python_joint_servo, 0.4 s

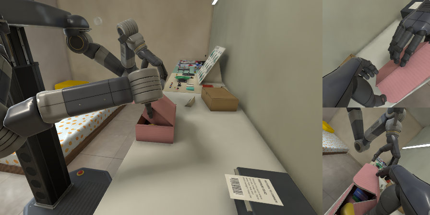R joints 38 65 -69 69 125 -78 -81, 507 -54 935, -1 54 -84, -19 83 53, 96, tips 16 -11 122, 21 101 125, 4 107 125, -13 107 122, -28 104 102. L joints 16 57 -44 109 28 -113 41, 485 77 973, -1 -3 -100, -100 9 1, 54, tips 15 -12 125, 21 -81 125, 4 -81 125, -12 -82 122, -27 -84 109. Torso joints 505. Base. Camera 636 -590 1149, -15 91 -39, 99 17 1
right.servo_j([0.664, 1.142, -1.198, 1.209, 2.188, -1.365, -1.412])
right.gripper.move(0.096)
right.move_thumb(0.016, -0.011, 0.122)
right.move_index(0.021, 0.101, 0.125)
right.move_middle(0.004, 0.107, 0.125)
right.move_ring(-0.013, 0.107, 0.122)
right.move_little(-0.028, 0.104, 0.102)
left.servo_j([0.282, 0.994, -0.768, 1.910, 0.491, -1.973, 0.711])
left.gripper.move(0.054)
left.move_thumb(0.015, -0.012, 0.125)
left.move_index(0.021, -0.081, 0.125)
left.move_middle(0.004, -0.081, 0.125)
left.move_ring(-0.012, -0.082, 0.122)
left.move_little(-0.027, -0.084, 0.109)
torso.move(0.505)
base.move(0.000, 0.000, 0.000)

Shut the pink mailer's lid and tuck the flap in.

right.servo_j([0.656, 1.242, -1.211, 1.176, 2.164, -1.350, -1.361])
right.gripper.move(0.092)
right.move_thumb(0.016, -0.008, 0.123)
right.move_index(0.020, 0.091, 0.127)
right.move_ring(-0.013, 0.106, 0.122)
left.servo_j([0.276, 0.929, -0.816, 1.945, 0.437, -1.954, 0.738])
left.move_thumb(0.016, -0.012, 0.125)
left.move_index(0.021, -0.082, 0.125)
left.move_middle(0.004, -0.082, 0.125)
left.move_ring(-0.012, -0.081, 0.122)
torso.move(0.503)
